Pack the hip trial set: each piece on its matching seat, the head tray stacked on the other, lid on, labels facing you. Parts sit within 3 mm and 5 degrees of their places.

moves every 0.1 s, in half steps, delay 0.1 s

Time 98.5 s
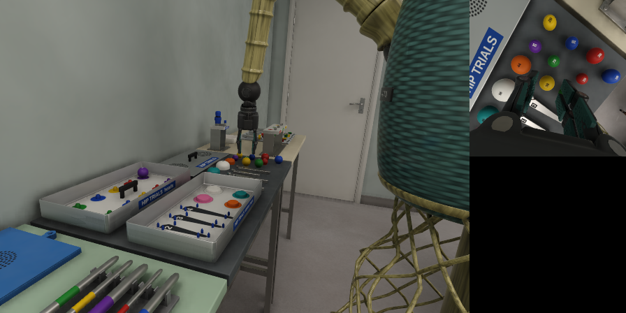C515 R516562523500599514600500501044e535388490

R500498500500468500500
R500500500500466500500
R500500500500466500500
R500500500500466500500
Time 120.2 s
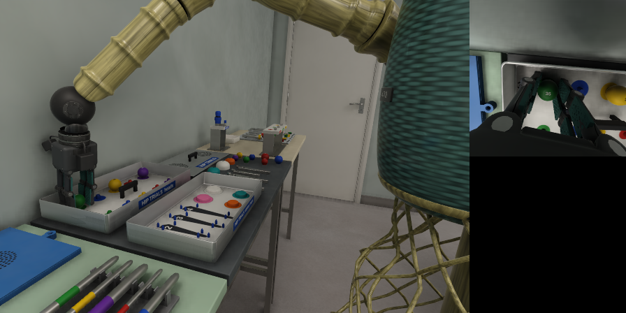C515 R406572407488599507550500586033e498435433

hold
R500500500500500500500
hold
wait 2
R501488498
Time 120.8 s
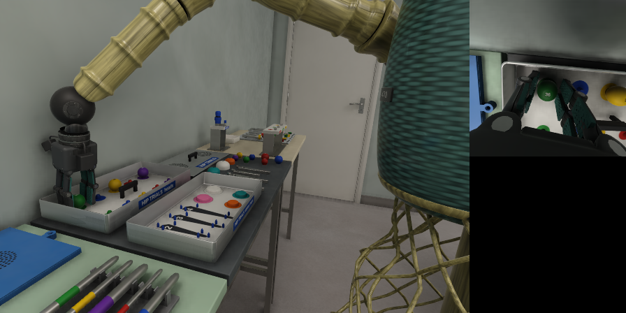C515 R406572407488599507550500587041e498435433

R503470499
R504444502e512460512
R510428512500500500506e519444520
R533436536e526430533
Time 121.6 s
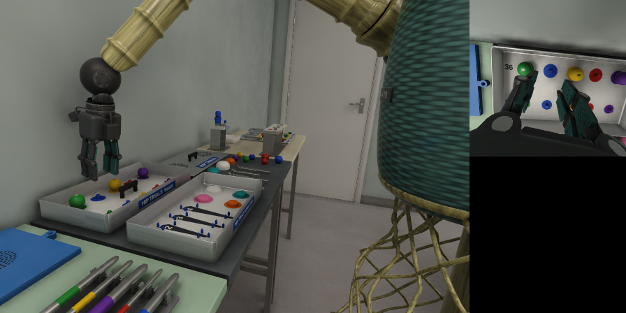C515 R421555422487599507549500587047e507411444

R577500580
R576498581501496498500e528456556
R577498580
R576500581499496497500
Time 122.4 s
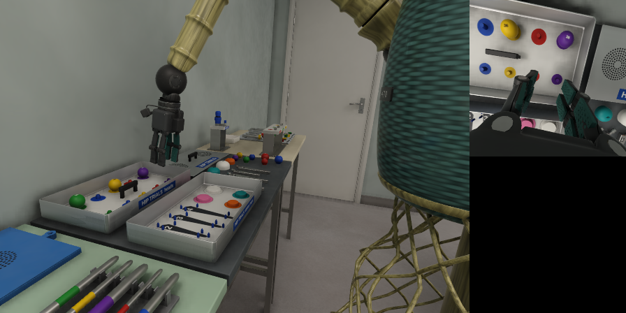C515 R454555457487599506544501590047e521394465

R575500579e533476552
R575502579501496498500e534478550
R575500579e535478548
R575498579501498498500e535480548
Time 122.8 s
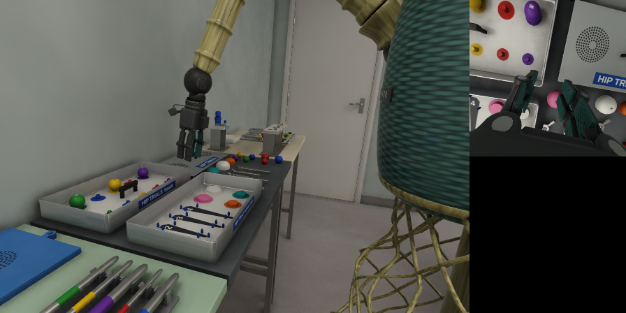C515 R468555472487599505541500591047e526390473

R575498579501496498500e536482549
R575500579e536484549
R575500579500496500500e538484550
R575498579e540486551
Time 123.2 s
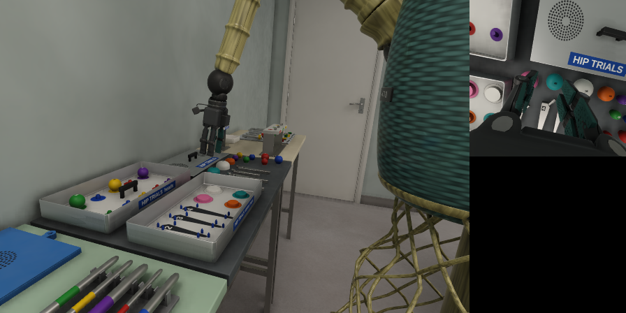C515 R486555491487599505539501592047e536385487

R575500579503496499500e543490554
R575500579e544492555
R575500579500496500500e548492557
R573498578e552492558
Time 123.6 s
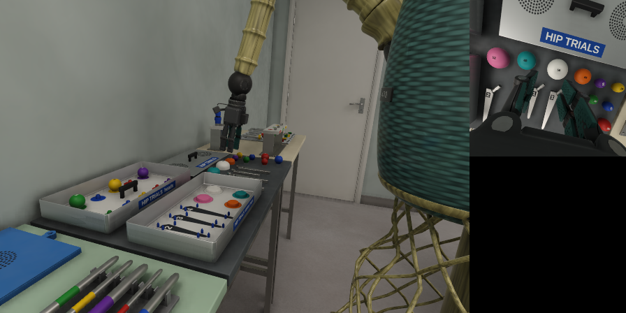C515 R500555506487599505536500593047e544384496

R575498579501498498500e557496561
R575500579501496498500e562498564
R575500579e570500567
R575500579503498499500e577502566
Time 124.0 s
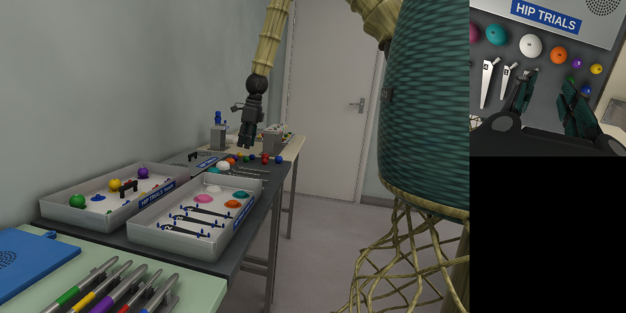C515 R519555525487599504534501594047e561383515

R573502578503496499500e579506565
R568508571e573510560
R561512563e558514550
R545520549e531516533
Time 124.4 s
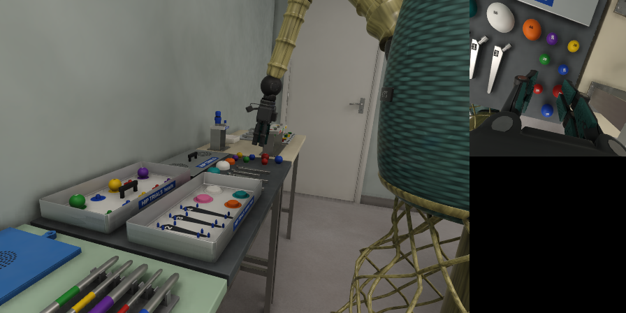C515 R532556539487599504532500595047e575385526

R529522532500500500500e505516518
R516520517e486514506
R505512507e481506498
Re485502495
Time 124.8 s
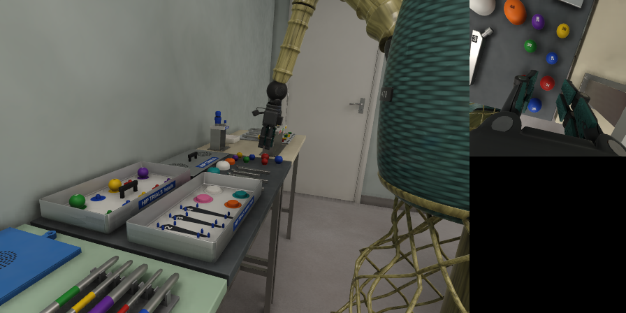C515 R538561546487599504532500595047e578389532

hold
hold
R499500497
hold
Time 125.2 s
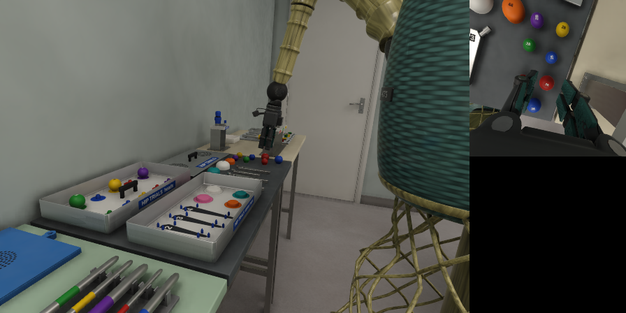C515 R538561545487599504532500595047e577389531

hold
hold
hold
R501510498
R503522499
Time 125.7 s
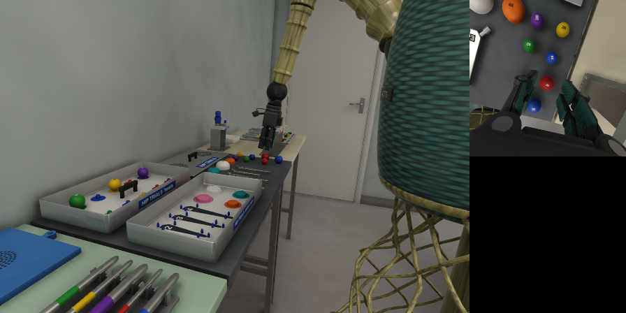C515 R538561545487599504532500595047e577389531

R502538501
R500548500
R500544500
R502532501
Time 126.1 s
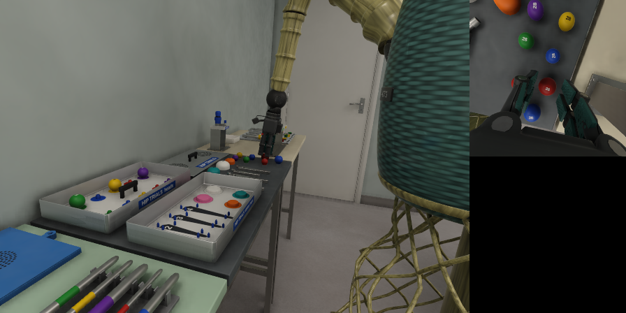C515 R538571546487599504532500595047e564396530

R501518498
R501510498
R499504497
hold
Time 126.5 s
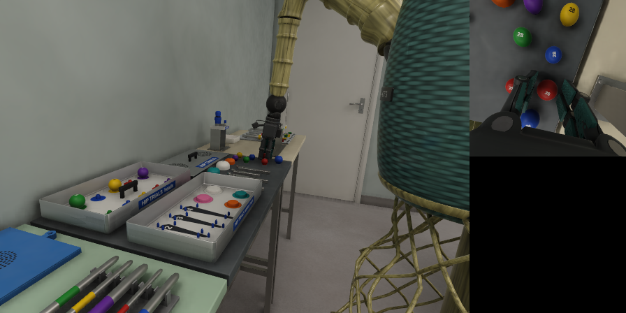C515 R538574546487599504532500595047e560398530

hold
R500498500500500500484
hold
hold
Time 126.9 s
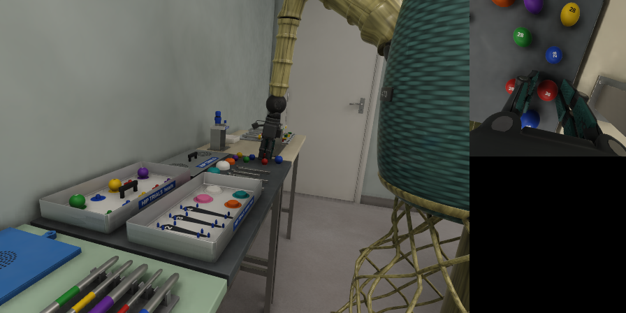C515 R538574546487599504532500595033e560398530

R501500498
hold
hold
R500488500
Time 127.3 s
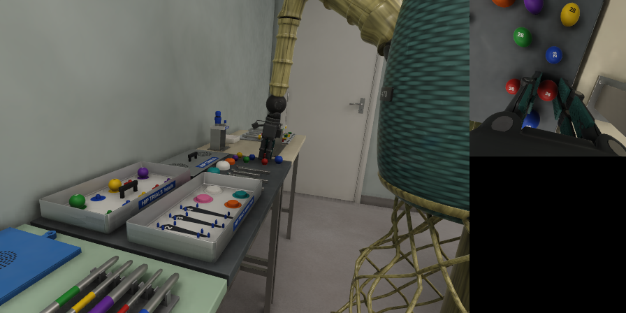C515 R538574545487599504532500595033e560398530

R500470500
R499444497
R495424491e591446504
R472422475e571448490
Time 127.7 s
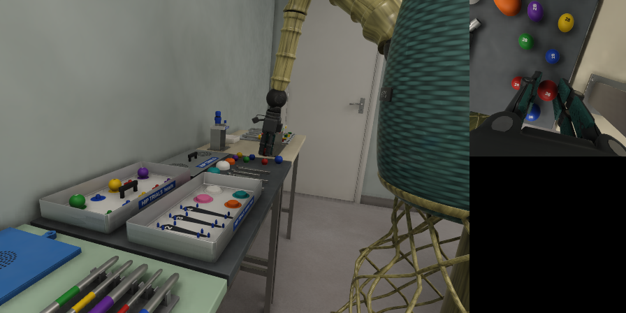C515 R538566545487599504532500595033e568393530

R446436456e529460476
R424460441501500498500e478476463
R416480435e444488455
R416494430e431498451
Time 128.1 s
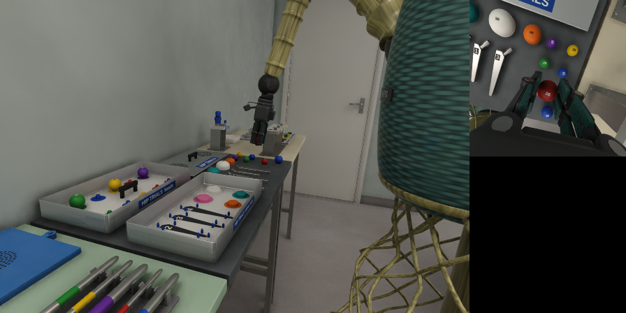C515 R523554534487599505532499595033e571384522

R416498430e430504452
R414500429e433508454
R412500428e437508456
R412500428e441510456
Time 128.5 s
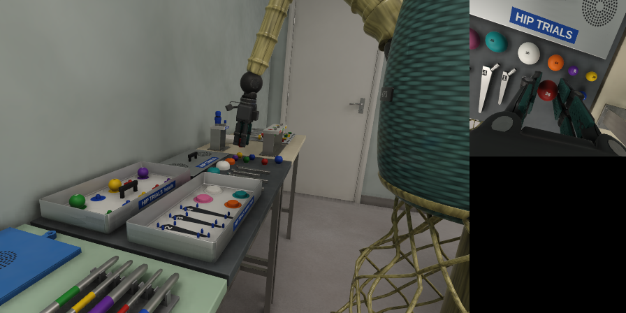C515 R507554521487599505532499595033e559384514

R412498428e447512459
R413500431e450514462
R413500431e451516463
R416500430e454518462
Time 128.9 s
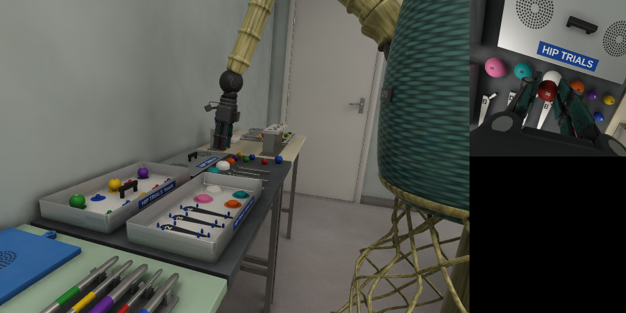C515 R486554504488599505532499595033e544388502

R414498429e456520463
R413498431e455520465
R415500432e455524465
R413500431e455526465
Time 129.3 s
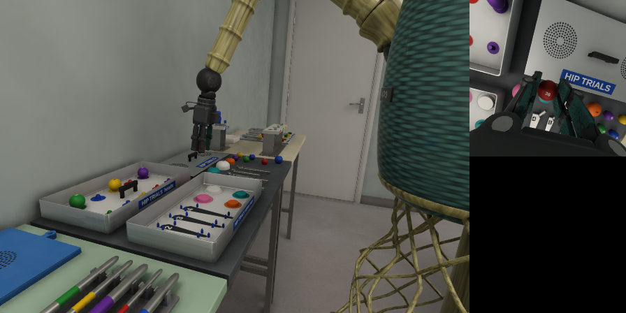C515 R468554489487599505532499595033e534392494

R414500429e458528464
R414498429e458528464
R416498430e458532462
R415500432e458534462
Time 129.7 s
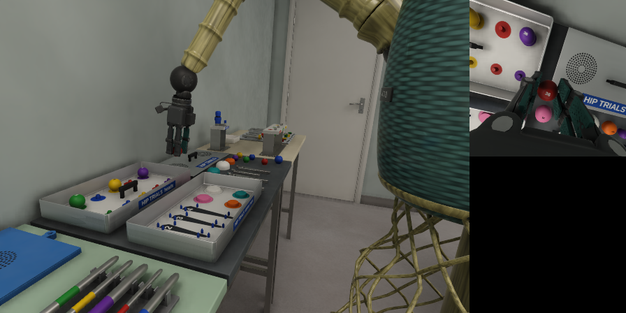C515 R449554474488599505532499595033e524399486

R415502432e457536461
R416502435e458538462
R422504436e461540461
R433510445e464540465
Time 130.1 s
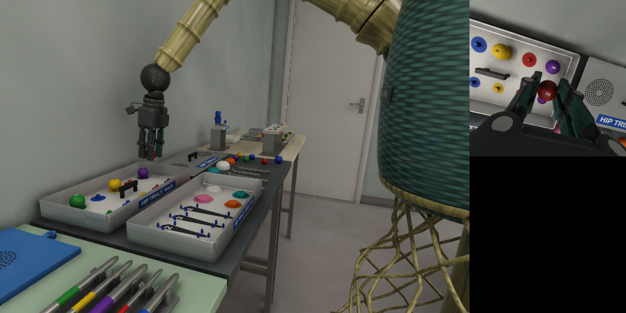C515 R431555460488599505532500595033e515407478

R444514455e468538469
R461520470e474534476
R478524481e481528484
R489516490e490516493
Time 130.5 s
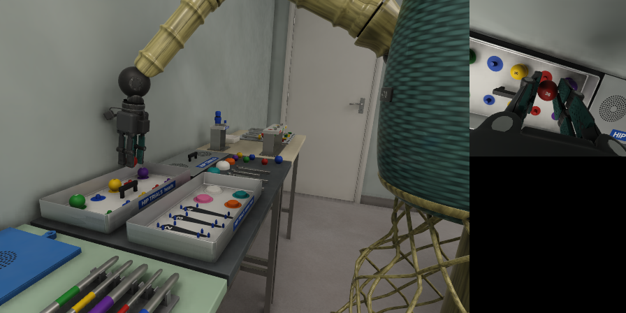C515 R422559453488599505532500595033e510413473

R497510496e495510497
R500504500e498502499
hold
hold
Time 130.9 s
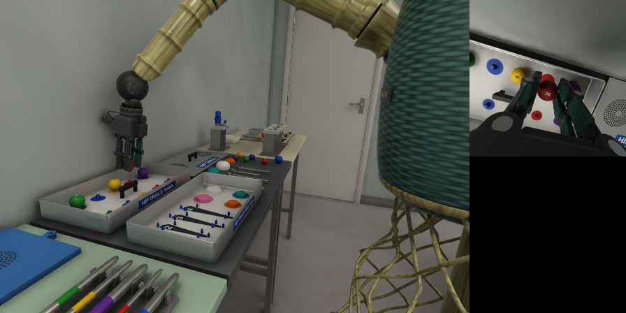C515 R422561452487599504532500595033e509416472

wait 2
R500508500
R499522502
R499536502
R500540500
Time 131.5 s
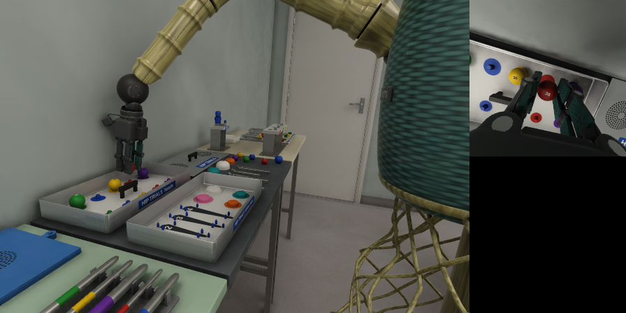C515 R421564452487599504532500595033e508417472

R500534500
R502524501
R502518501
R502512501
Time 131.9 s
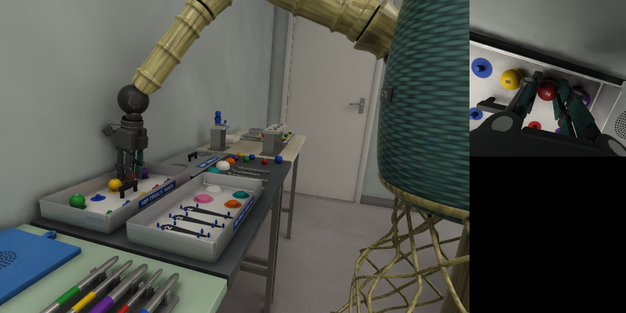C515 R422571452487599504532500595033e505423471

R500504500
R500500500
hold
hold
hold
R500500500500500500508
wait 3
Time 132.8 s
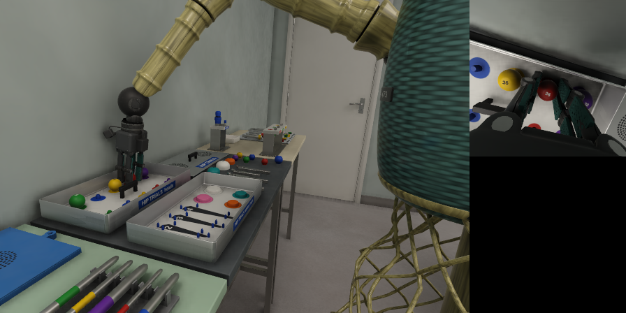C515 R422572452487599504532500595033e505423471

hold
hold
hold
hold
R501486498
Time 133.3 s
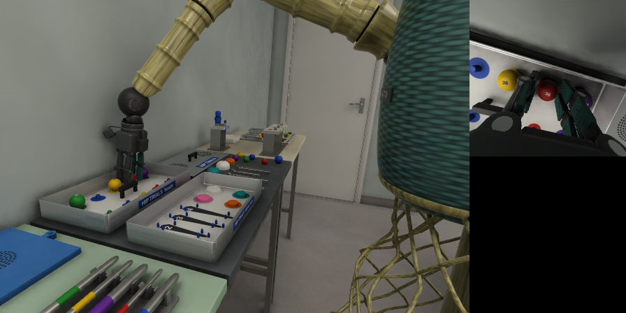C515 R422572452487599504532500595041e505423471

R501470498e510480507
R504446502e521462512
R514430509500500500507e528450516
R541436526e540436524
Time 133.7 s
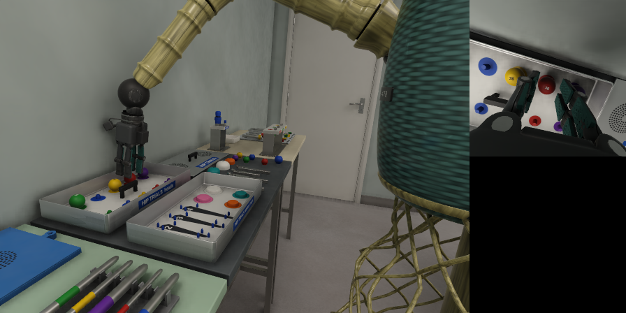C515 R422564453487599504532500595041e507419472

R572456544e546434533
R588476556e546442538
R591490560e544452537
R591498560501500498500e542458534
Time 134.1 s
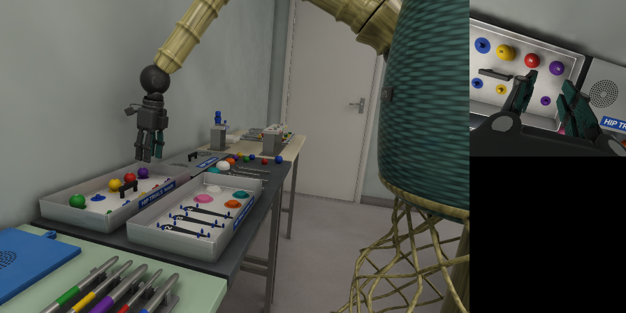C515 R437555462486599504532500595048e516405478

R592500558e541462531
R594500559e539464530
R594500559e540466528
R593500561e541466526
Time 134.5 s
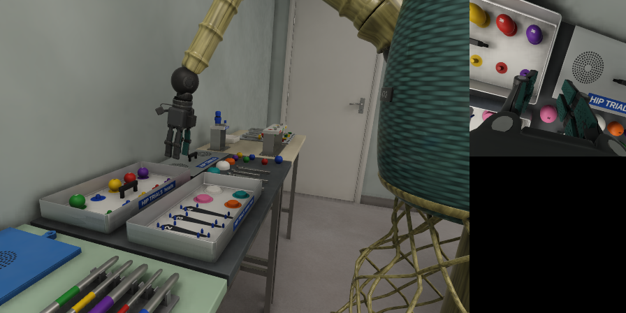C515 R459555477486599504532500595048e527394486

R593500561e539470526
R591498560e538470523
R592500558e538474523
R592500558e537476525
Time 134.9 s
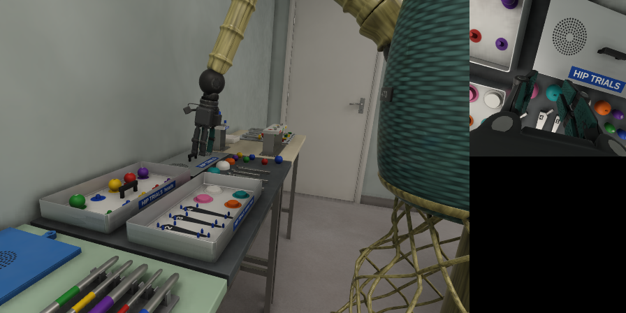C515 R477555488486599504532500595048e534389490

R592500558e535478524
R591500560
R591500560
R591498560
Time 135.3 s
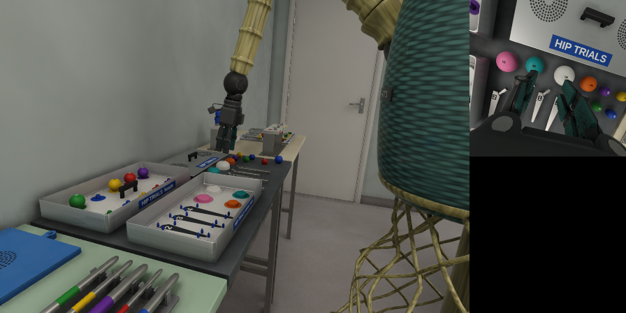C515 R497555501486599504532500595048e542385495

R592498558
R592500558
R590500557
R592500558
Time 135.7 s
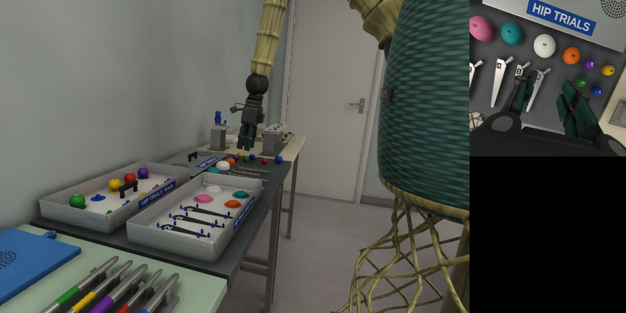C515 R517555514486599504532500595048e550381501

R591500560
R591500560
R589502559
R583508554
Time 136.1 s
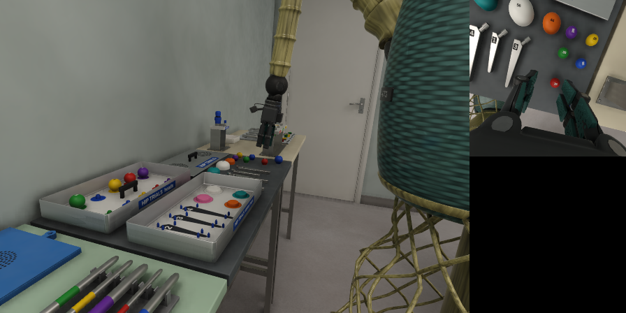C515 R536555527486599504532500595048e560380510

R573514547
R554520535e498516519
R537522525e475522506
R520520514
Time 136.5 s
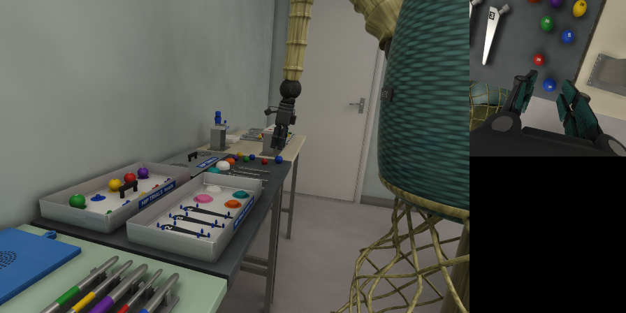C515 R551560536487599504532500595048e565383518

R507512504
R503506499
hold
R498500499
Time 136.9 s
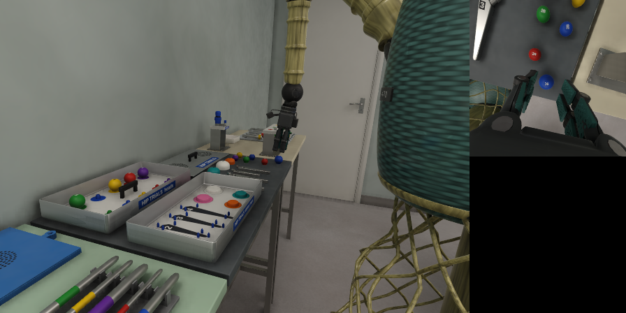C515 R553561537487599505532500595048e562385518

hold
hold
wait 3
R499498497
hold
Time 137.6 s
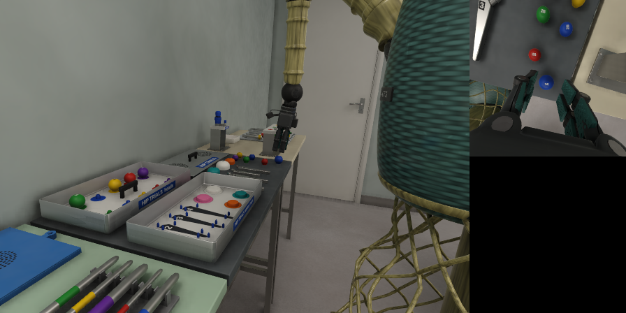C515 R552562537487599505532500595048e561385517

hold
hold
R501510498
R501524498
R498538499
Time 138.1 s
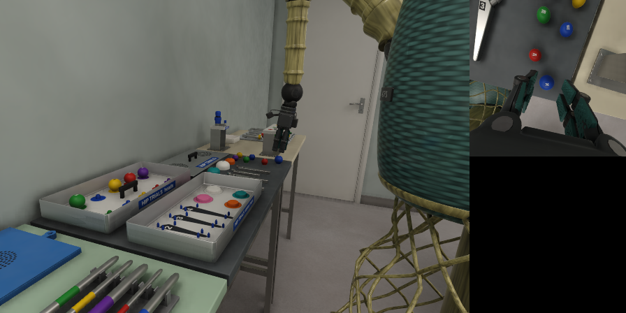C515 R552563537487599505532500595048e557388517

R498546499
R501544498
R501532498
R500520500
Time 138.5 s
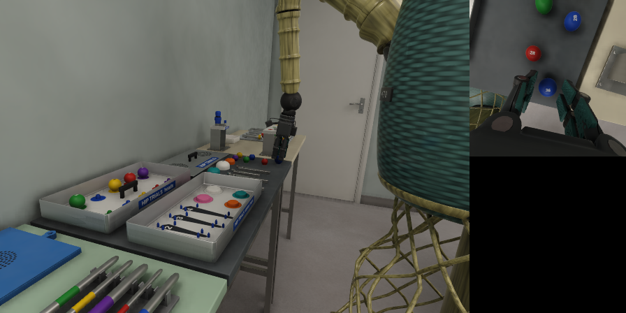C515 R552572537487599505532500595048e546397516

R500510500
R501504498
hold
hold
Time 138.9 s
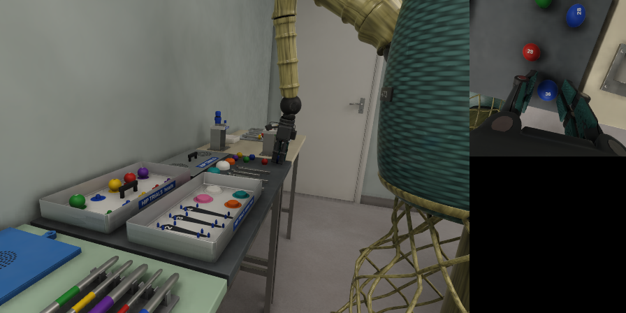C515 R552574537487599505532500595048e544399516

R501500498500502500483
hold
hold
R500498500
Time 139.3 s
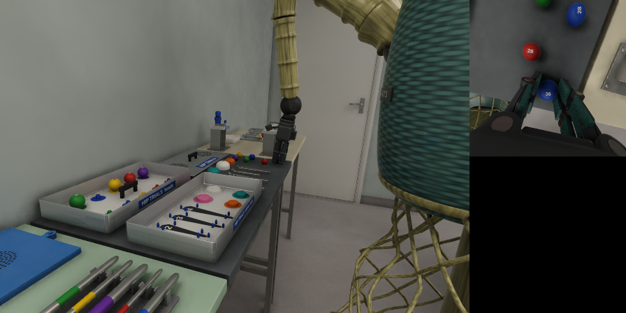C515 R552575537487599505533500595033e544399516

hold
hold
hold
R498486499
R499470497
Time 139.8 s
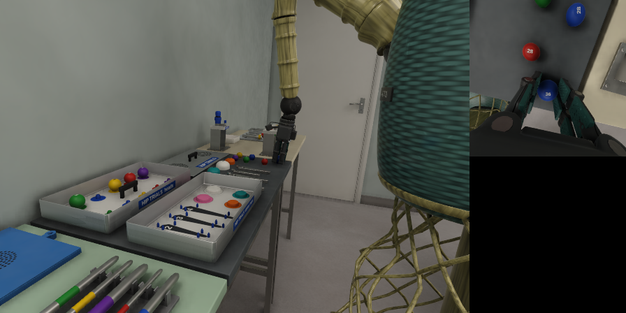C515 R552574537487599505533500595033e545398516

R501446498
R496426494e593424501
R474424476e589422490
R449434458e564438478
